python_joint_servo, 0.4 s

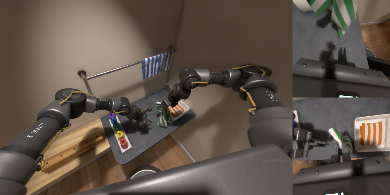R joints 81 43 -93 120 -70 -25 134, 501 -221 226, 32 17 -93, 47 -88 0, 8. L joints 75 1 -118 82 -28 -4 75, 459 -110 90, -1 -54 -84, -100 3 -1, 17. Torso joints 879. Base. Head -11 49. Camera 127 -15 772, 65 -13 -75, -20 -98 0
right.servo_j([1.416, 0.757, -1.620, 2.099, -1.228, -0.442, 2.334])
right.gripper.move(0.008)
left.servo_j([1.308, 0.023, -2.067, 1.435, -0.482, -0.076, 1.313])
left.gripper.move(0.017)
torso.move(0.879)
base.move(0.000, 0.000, 0.000)
head.move(-0.199, 0.851)

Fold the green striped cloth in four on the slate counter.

right.servo_j([1.464, 0.764, -1.563, 2.033, -1.194, -0.306, 2.082])
right.gripper.move(0.004)
left.servo_j([1.345, 0.105, -2.025, 1.520, -0.472, -0.091, 1.348])
left.gripper.move(0.028)
